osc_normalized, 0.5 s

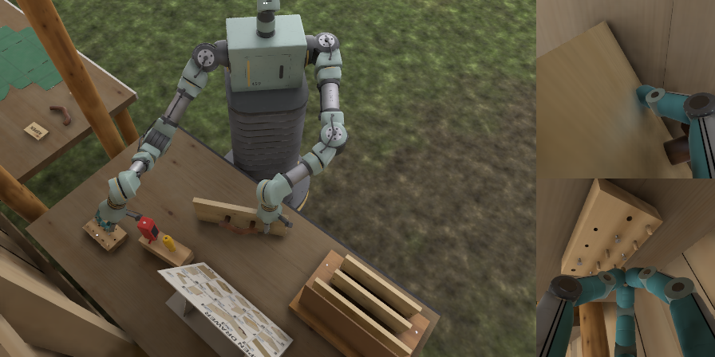R 527 -624 870, 11 -48 -87, 69 -59 41, 1, tips 0 -9 145, 7 4 146, -8 4 146. L 555 -42 821, 1 -1 -100, 96 -30 1, 11, tips 0 19 145, 4 -9 140, -5 -9 141. Base. Camera 1151 -135 2141, -51 7 -86, 11 99 2

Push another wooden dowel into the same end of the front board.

[-0.101, 0.029, 0.226, -0.765, 0.047, 0.235, 1.00, 0.000, 0.000, 0.000, 0.000, 0.000, 0.000, 0.000, 0.000, 0.000, 0.000, 0.000, 0.000, 0.000, 0.000, 0.000, 0.41, 0.000, 0.000, 0.000, 0.000, 0.000, 0.000, 0.000, 0.000, 0.000, 0.000, 0.000, 0.000]
